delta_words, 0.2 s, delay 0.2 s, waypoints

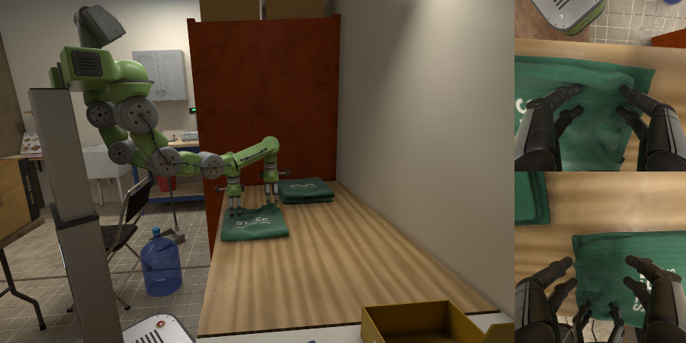R 46 439 1203, -1 99 12, 4 12 -99, 76, tips 18 -47 146, 18 45 147, -18 44 147, -18 -44 147. L -127 509 1210, 1 100 3, -9 -2 100, 52, tips 18 34 146, 18 -34 146, -18 -34 146, -18 33 147. Base. Camera 533, -1 25 97, 100 5 0

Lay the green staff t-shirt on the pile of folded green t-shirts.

R down 10 away 9 tipnear 1 close 15t500511500i500492500m500492500r500508500 L down 2 tipaway 0 open 1t500501499i500499501m500499500r500500500 B500500500
